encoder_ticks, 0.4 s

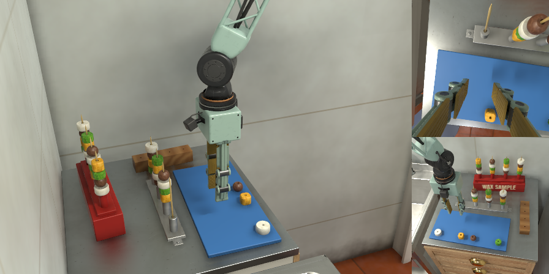R joints -62 40 114 0 26 -27, 362 622 1016, 1 1 -100, 100 -1 1, 52. Torso joints 255. Camera -581 931 1689, 85 -25 -47, -30 -95 -3
1343,2499,3344,2046,2339,1736,52,255

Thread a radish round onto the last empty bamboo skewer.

1316,2486,3472,2048,2236,1767,52,255
